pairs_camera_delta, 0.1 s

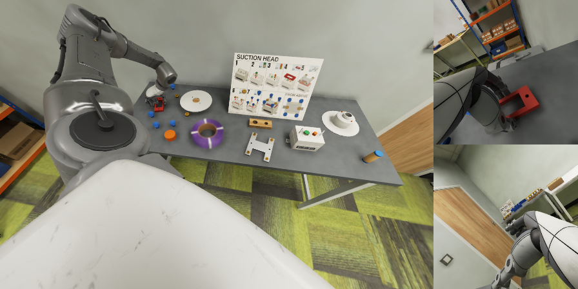R 577 248 179, 34 -68 65, 94 25 -24, 104, tips 9 -10 133, 25 112 135, 7 113 135, -11 113 131. L -352 -250 875, -3 43 90, 99 -13 9, 47, tips 13 -17 134, 25 -80 135, 7 -80 135, -11 -44 68. Base. Head 38 57. Camera 613, 0 -55 -84

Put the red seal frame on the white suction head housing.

R: rotation rx=+0.1 ry=+0.0 rz=+0.0 | L: position x=+0 y=-5 z=-7 grip=-15 thumb thumb_x=+1 thumb_y=-19 thumb_z=-3 index index_x=-1 index_y=+9 index_z=-2 middle middle_x=+0 middle_y=+11 middle_z=-3 ring ring_x=+0 ring_y=+0 ring_z=-2 | base forward=+0 left=+0 turn_left=+0.0 | head pan=-0.1 tilt=+0.0
